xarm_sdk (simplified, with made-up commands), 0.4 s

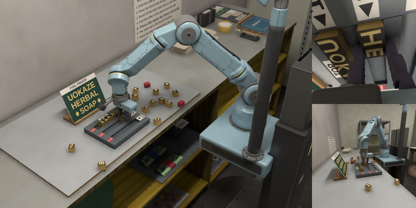R 468 394 51, 0 0 -100, -100 0 0, 26. Camera -496 1366 1064, 51 -64 -57, -78 -62 0
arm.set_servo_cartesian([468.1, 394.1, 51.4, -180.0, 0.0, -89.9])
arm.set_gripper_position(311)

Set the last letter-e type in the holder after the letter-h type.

arm.set_gripper_position(488)
